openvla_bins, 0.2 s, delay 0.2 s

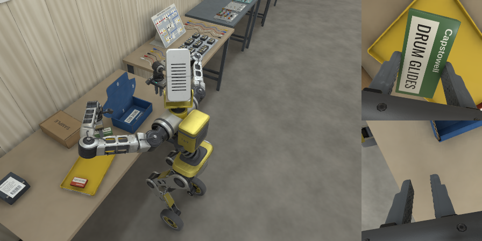R -151 -188 1613, -4 70 72, -83 -42 36, 24. L -478 71 1408, -3 70 72, 36 68 -64, 53. Base. Camera 1199, 3 -70 -72

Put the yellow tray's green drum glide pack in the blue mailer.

128 128 128 128 128 128 56 124 129 125 130 92 90 114 128 128 128
